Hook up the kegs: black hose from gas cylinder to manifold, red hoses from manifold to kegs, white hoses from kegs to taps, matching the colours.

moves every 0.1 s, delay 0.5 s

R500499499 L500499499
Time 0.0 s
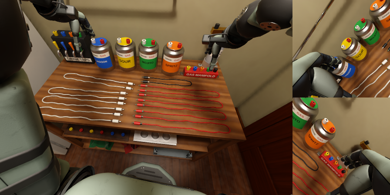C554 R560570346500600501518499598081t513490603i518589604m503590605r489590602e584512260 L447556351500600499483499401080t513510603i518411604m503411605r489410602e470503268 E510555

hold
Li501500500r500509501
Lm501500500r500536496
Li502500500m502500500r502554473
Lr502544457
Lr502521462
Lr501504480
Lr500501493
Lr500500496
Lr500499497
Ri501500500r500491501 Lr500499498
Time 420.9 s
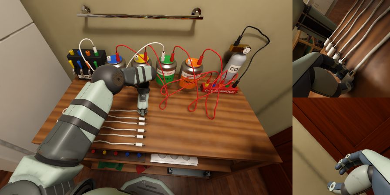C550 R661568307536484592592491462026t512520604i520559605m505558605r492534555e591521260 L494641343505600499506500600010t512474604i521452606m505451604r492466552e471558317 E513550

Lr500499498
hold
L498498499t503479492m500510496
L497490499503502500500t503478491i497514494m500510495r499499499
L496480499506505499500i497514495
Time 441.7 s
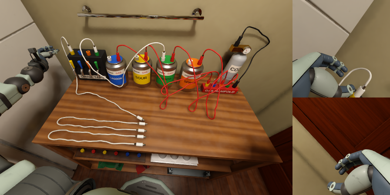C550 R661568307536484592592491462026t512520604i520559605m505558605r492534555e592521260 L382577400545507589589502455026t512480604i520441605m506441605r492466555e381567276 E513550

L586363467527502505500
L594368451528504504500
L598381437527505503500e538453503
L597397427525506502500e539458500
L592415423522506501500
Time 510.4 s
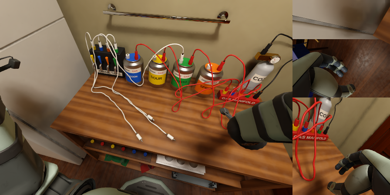C550 R595611307510593534595481523026t512520604i520559605m505558605r492534555e552510263 L386581299535582454589456490026t513480604i520441605m505441605r492466556e447503276 E513550

R500500499 L510501479495494495500e507504510
L506500488e505503508
hold
hold
hold
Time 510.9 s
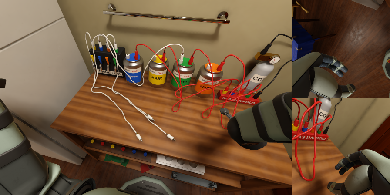C550 R595611307510593534595481523026t512520604i520559605m505558605r492534555e552510264 L395581277557566451581444518026t513480604i520441605m505441605r492466556e449503275 E513550

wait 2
R501499500
hold
L500499499500499500500
hold
R500499499
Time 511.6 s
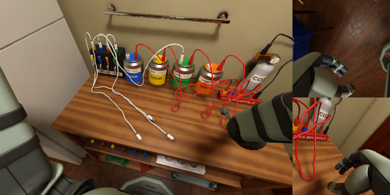C550 R595612307510593534595481523026t512520604i520559605m505558605r492534555e552510264 L397581273561563451578442523026t513480604i520441605m505441605r492466556e452504278 E513550

B499501501
B495505510
B488513527
B479522546
B473529558
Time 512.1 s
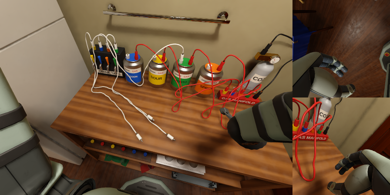C550 R595611307510593534595481523026t512520604i520559605m505558605r492534555e552510264 L397581273561563452578442523026t513480604i520441605m505441605r492466556e451504278 E513550

B470531563
B472529559
B477524549
B486516532
B494506514
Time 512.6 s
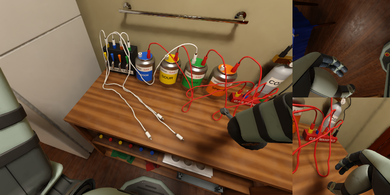C550 R594612306510594534596482523026t512520604i520559605m505558605r492534555e550509262 L396581272561563452579443524026t513480604i520441605m505441605r492466556e449504277 E513550

hold
hold
hold
hold
hold
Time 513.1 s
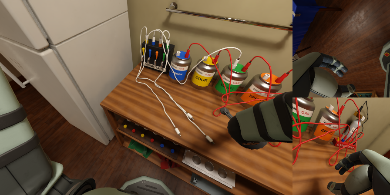C550 R596611307511593534595481523026t512520604i520559605m505558605r492534555e555510264 L398582273561563452578442523026t513480604i520441605m505441605r492466556e454504279 E513550

hold
L502499499
hold
hold
hold
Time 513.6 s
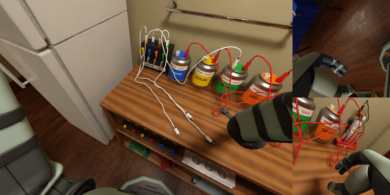C550 R595611307510593534595481523026t512520604i520559605m505558605r492534555e552510263 L397581273561563452578442523026t513480604i520441605m505441605r492466556e451504278 E513550

E490500
E465500
E431500
E399500
E381500
E382500
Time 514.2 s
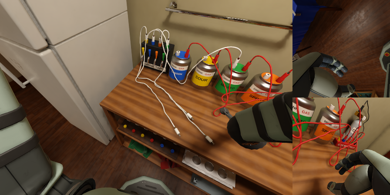C550 R595611307510593534595481523026t512520604i520559605m505558605r492534555e552510263 L397581273561563452578442523026t513480604i520441605m505441605r492466556e451504278 E513550

E401500
E435500
hold
hold
hold
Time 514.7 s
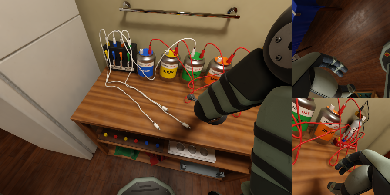C550 R563611335498593536582481555026t512520604i520559605m505558605r492534555e538510280 L389581235574563476565442549026t513480604i520441605m505441605r492466556e438504258 E493550

hold
hold
hold
R497500495498498498500
R493500489495496496500
